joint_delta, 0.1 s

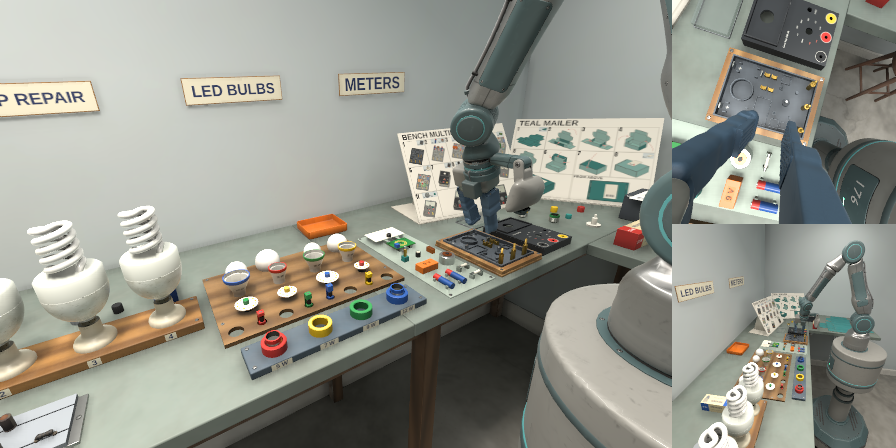R joints 5 16 135 -39 33 -62, 397 -119 92, 1 -34 -94, -100 -1 0, 33. Torso joints 136. Base. Camera -42 502 385, 82 -43 -37, -48 -87 -6

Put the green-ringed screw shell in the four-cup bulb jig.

R597512473537471373500
